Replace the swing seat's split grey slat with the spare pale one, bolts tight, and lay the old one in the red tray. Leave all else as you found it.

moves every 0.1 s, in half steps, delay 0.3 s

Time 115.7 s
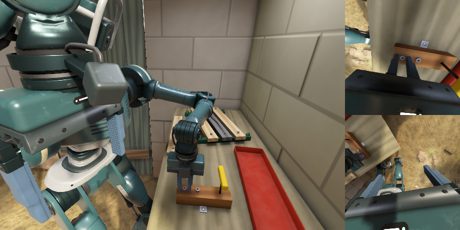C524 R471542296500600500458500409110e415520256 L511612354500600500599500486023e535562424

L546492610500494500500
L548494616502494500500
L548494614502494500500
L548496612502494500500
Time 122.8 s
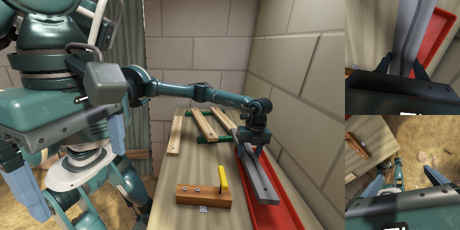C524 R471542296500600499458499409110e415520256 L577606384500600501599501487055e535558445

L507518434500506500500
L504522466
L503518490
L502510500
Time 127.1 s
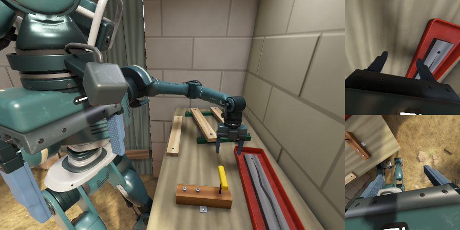C524 R471542296500600500458500409110e415520256 L558609400500600493599499485077e527560468

L422490603494498504500
L418490602494498504500
L414488602494498502500
L415488600496500502500e354422552
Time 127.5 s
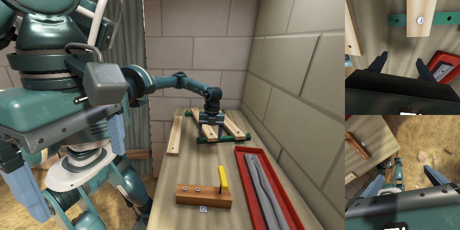C524 R471542296500600500458500409110e415520256 L542606423499599488599499486077e509553492

L413488598496500504500e349432531
L411490594494498504500e343440513
L414500586
L425512571496498502500
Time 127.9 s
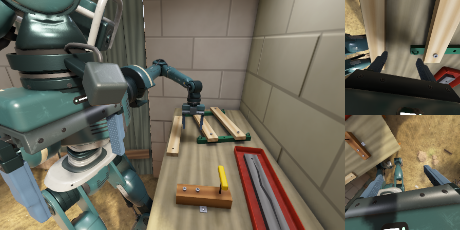C524 R471542296500600500458500409110e415520256 L524604445499599484599499487077e481537507

L453532547
L480546521
L493542508
L498528502
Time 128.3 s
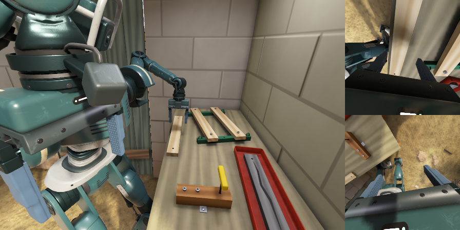C524 R471542296500600500458500409110e415520256 L507605461498598479599500489077e450525507

L500514500
hold
hold
hold
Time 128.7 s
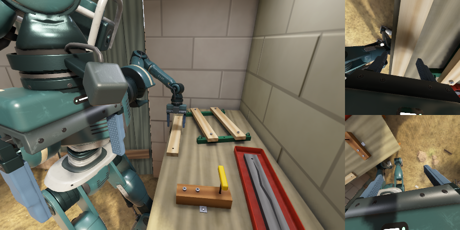C524 R471542296500600500458500409110e415520256 L505613463498598479599500489077e450525507

hold
L500516500500498500500e506510502
L502532500
L502538500500498500500
L500538500
L498530500
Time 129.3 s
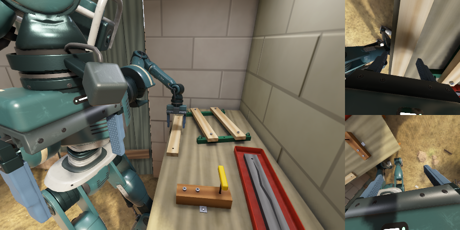C524 R471542296500600500458500409110e415520256 L505615463498598480599500489077e451525508

L500520500
hold
hold
hold
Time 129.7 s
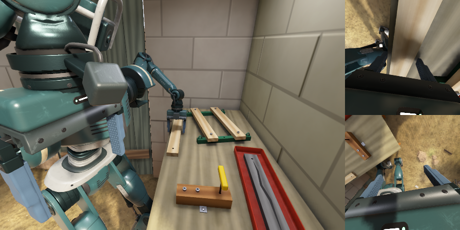C524 R471542296500600500458500409110e415520256 L506622463498598480600500490077e455527508

L498500500500500500460
L500500500500500500460
L500500500500500500460
L500500500500500500460
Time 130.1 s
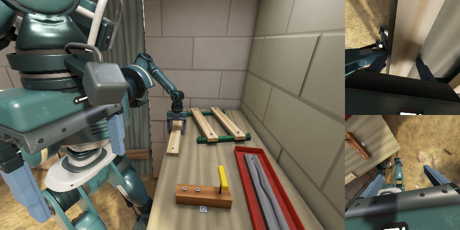C524 R471542296500600500458500409110e415520256 L506623463498598480600500490077e456527509

L500500500500500500460
L500500500500500500490
L500500500500500500490
L500500500500500500490
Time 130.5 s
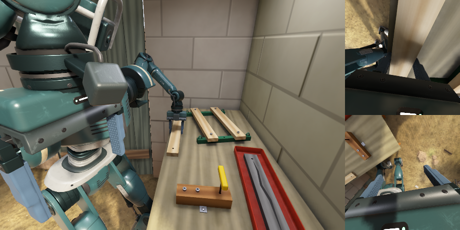C524 R471542296500600500458500409110e415520256 L506623463498598480600500490055e456527509

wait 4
L500492500
L500482500
L500466500
L500452500e468494496
L504440502
L514436503500498500500
L543446515500496500500
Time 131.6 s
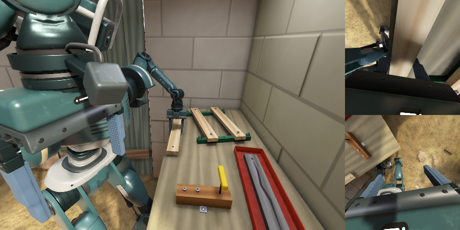C524 R471542296500600500458499409110e415520256 L506620463498598480600500490055e454526508

L574460529500492500500
L599480539500490500500
L611496544500488500500
L615502544500488500500e582538506
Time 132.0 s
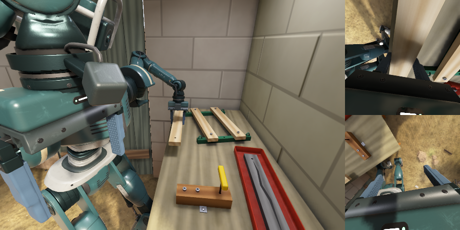C524 R471542296500600500458500409110e415520256 L509607464498598480600500492055e450525508

L617502546500488498500
L615502546502490498500
L615502546502490498500
L609508542502488498500
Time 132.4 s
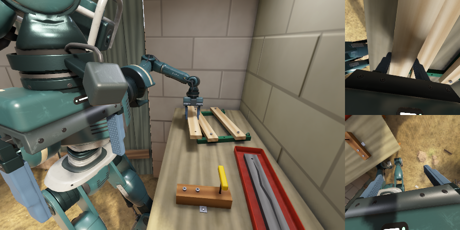C524 R471542296500600500458500409110e415520256 L532605473499598479600501500055e466531509

L595516539502490500500
L562530527502494500500
L531542514
L510538507
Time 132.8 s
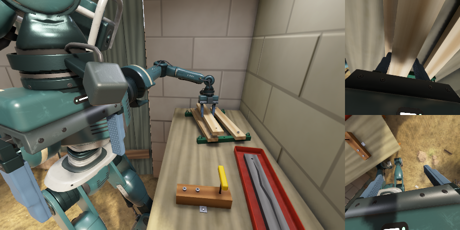C524 R471542296500600500458500409110e415520256 L554605482501598479600500507055e484539507

L502524502500498498500
L500512502
L498502502500500500500
L498498500
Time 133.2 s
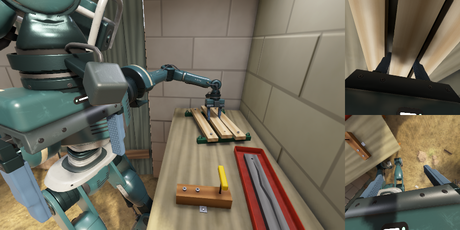C524 R471542296500600500458500409110e415520256 L566613487502598480599500511055e492544503

hold
hold
hold
hold
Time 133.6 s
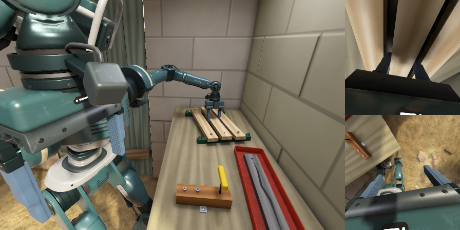C524 R471542296500600500458499409110e415520256 L566614487502598480599500511055e492544503

L502502502
L502504504500498500500
L500506502
L500504500
L500504500
hold
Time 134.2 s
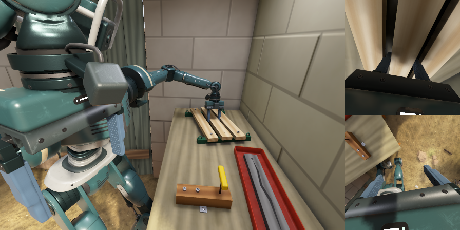C524 R471542296500600500458499409110e415520256 L566615487502598480599500512055e493544503

L500502500
hold
hold
hold
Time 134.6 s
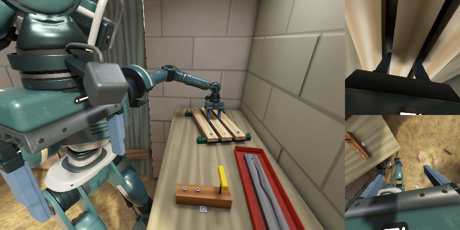C524 R471542296500600500458499409110e415520256 L566616487502598479599500512055e493544503

L500500500500500500500
hold
hold
L500502500500500500510
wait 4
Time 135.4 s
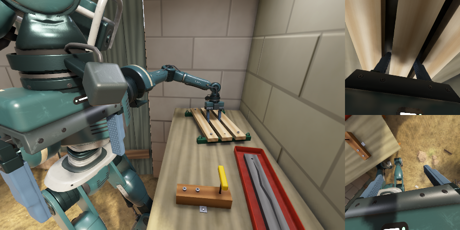C524 R471542296500600500458500409110e415520256 L566616487503598479599500512060e493544503

hold
L500480500
L498460498500500500460
L495454488500500498460
L488458471502502500460
L474470438504504500466
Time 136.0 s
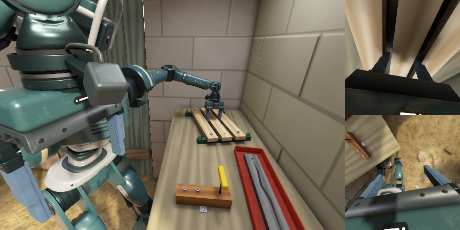C524 R471542296500600500458499409110e415520256 L566614487503598479599500512065e493544503

L464484409504504498500
L456492393504506498500
L454496386504506500500
L452498382504506500500
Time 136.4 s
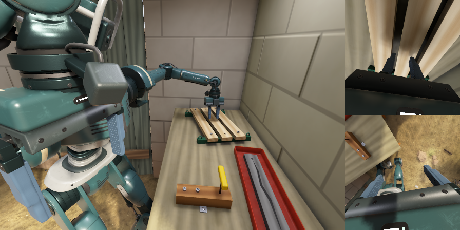C524 R471542296500600499458499409110e415520256 L562606477503598481599499510032e489542505

L452498382504506500500
L452498382504508500500
L452498384504508500500
L452498384504506500500
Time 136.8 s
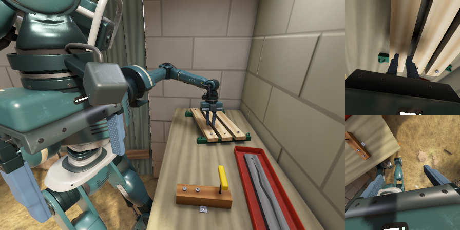C524 R471542296500600499458499409110e415520256 L552606453503599485600498506021e490542504

L452498384504506500500e569536457
L452498384504506500500e578530441
L454498384504506500500e581534430
L452498386504506500500
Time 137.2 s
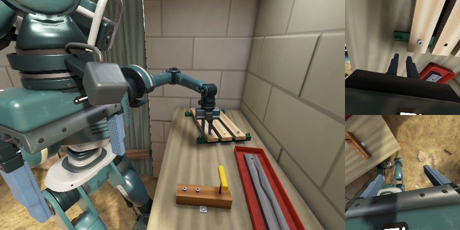C524 R471542296500600499458499409110e415520256 L543605431502599489600498501021e500548499

L450498384504506502500
L452498384504506500500
L452498384504506500500
L450498384504506500500
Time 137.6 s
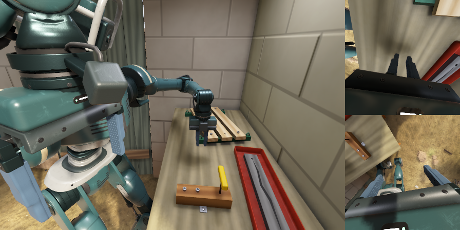C524 R471542296500600499458499409110e415520256 L531605403501600493600498495021e518556483

L450498384504506500500e540512361
L452500386504508500500e528502364
L454500392504508500500e513504371
L460508411504506500500
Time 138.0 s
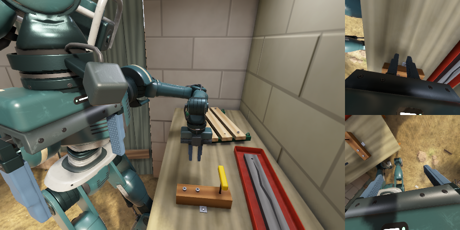C524 R471542296500600499458499409110e415520256 L521605378501600496600499491021e532562456

L471518434
L485522463500502500500
L495520488
L500514500
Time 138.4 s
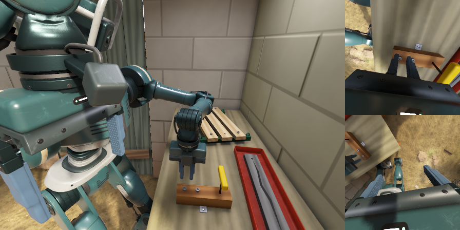C524 R471542296500600499458499409110e415520256 L513605359500600500599500486021e535563429

hold
hold
hold
hold
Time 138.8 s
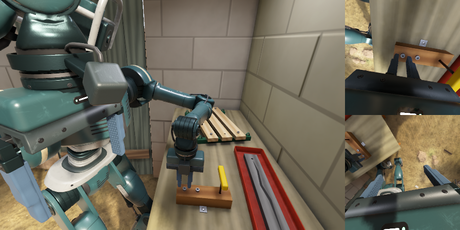C524 R471542296500600499458499409110e415520256 L511610354500600500599500486021e534565424

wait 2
L500512500
L500524500
L500526500
L500518500
L500508500
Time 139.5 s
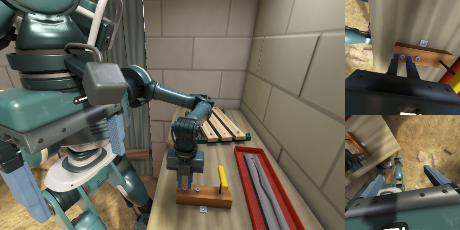C524 R471542296500600500458500409110e415520256 L511610354501600500599499486021e534566424

hold
L500500500500500500479
hold
hold
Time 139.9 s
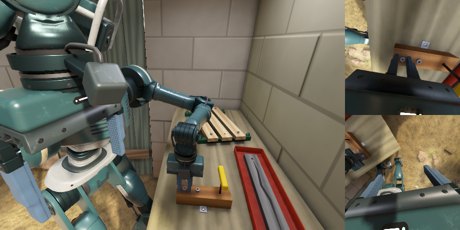C524 R471542296500600500458500409110e415520256 L511614354500600500599500486021e533568424

hold
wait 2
L500484500
L500468500
L500456500
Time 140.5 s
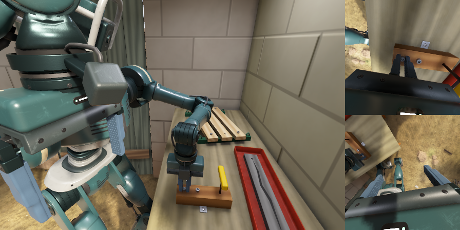C524 R471542296500600500458500409110e415520256 L511614354500600500599500486012e533568424

L502450504500496502500e510460503
L512450527500478500500e512448523
L522456556500456500500
L534472587500432502500
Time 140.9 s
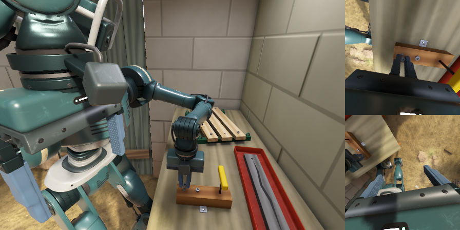C524 R471542296500600500458500409110e415520256 L511609354500600500599500486012e534565424

L544488609502414502500
L547496622502404500500
L545496624502402500500
L545496624502402500500
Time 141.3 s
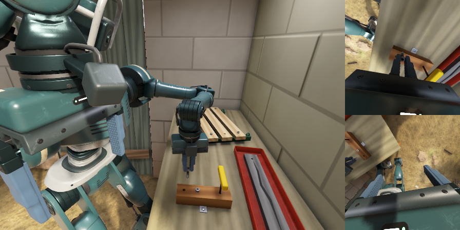C524 R471542296500600500458500409110e415520256 L515599365500600499599500516012e536558436

L545496624502400500500
L543498625502400500500
L541498625502402500500
L541496625502402498500
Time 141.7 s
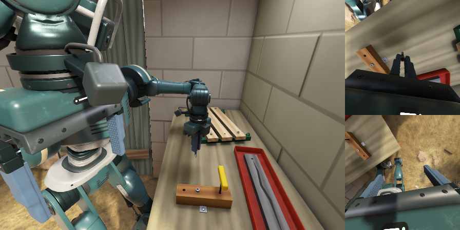C524 R471542296500600500458500409110e415520256 L525598392500600500563500578012e529556465

L541496625502402498500
L539496627500400500500
L537496629500400500500
L535496627502402500500
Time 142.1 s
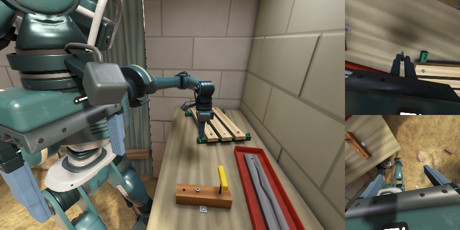C524 R471542296500600500458500409110e415520256 L534598419500600500493500600012e513551490

L535496627502402500500
L535496627502404500500
L533496629502402500500e451484519
L531498629502402498500e459490513
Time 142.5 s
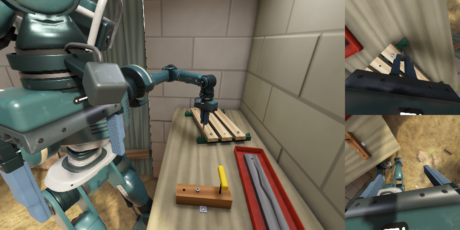C524 R471542296500600500458500409110e415520256 L542597446500600500427500568012e494544503

L531496627502402498500e473494508
L529496628502402500500
L529496628502402500500
L527498626502402500500
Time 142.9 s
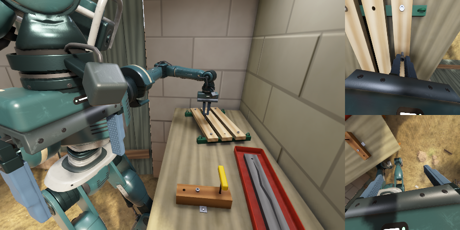C524 R471542296500600500458500409110e415520256 L549596474500600499400500501012e483539507

L527496626504402500500
L525498626504404500500
L524502618502410498500
L517514593502428498500
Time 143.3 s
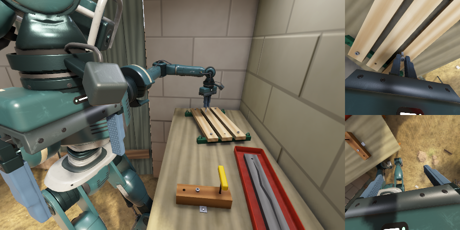C524 R471542296500600500458500409110e415520256 L555595502500600499425499433012e481539507

L512528563502450500500
L508530531502476500500
L505524508
L502514498502500500500
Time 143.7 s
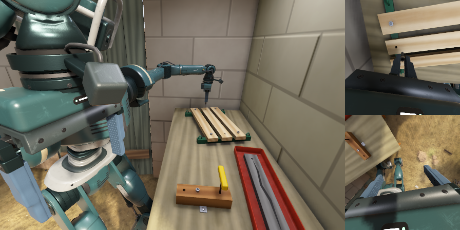C524 R471542296500600500458500409110e415520256 L559596527500600499482499402012e488541505

hold
L500500500
hold
hold
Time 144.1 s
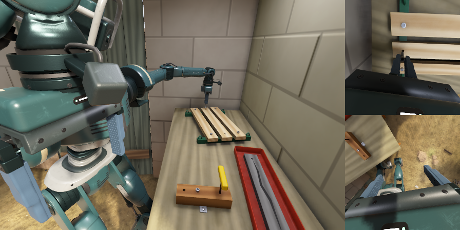C524 R471542296500600500458500409110e415520256 L561601531500600500493500400012e491542504

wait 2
L502506498
L504512496
L502512496
L500510500
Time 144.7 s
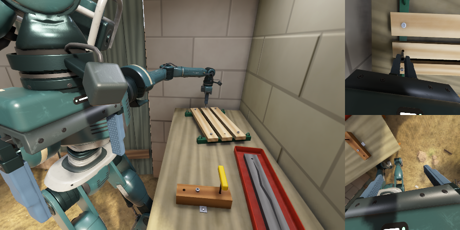C524 R471542296500600500458500409110e415520256 L561601531500600500493500400012e491542504

L500508500
L500508500
hold
hold
